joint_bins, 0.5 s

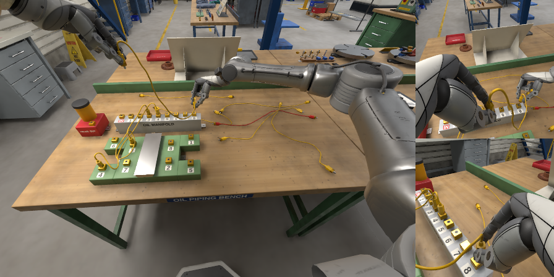R joints 79 50 -75 90 101 -36 30, 736 -50 132, -23 48 -85, 87 49 4, 1, tips 16 38 134, 19 62 136, 7 49 68, -11 47 60. L joints 98 81 -69 127 87 -56 88, 594 143 382, 0 -52 -86, -100 0 0, 1, tips 16 -38 135, 19 -63 136, 7 -49 67, -11 -47 60. Torso joints 684. Base. Head -9 46. Camera 136 -12 534, 69 -11 -72, -15 -99 0

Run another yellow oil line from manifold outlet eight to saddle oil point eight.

123 126 125 130 121 135 131 0 128 128 128 128 128 128 128 128 128 128 128 128 128 128 128 128 128 128 128 0 128 128 128 128 128 128 128 128 128 128 128 128 128 128 128 128 128 128
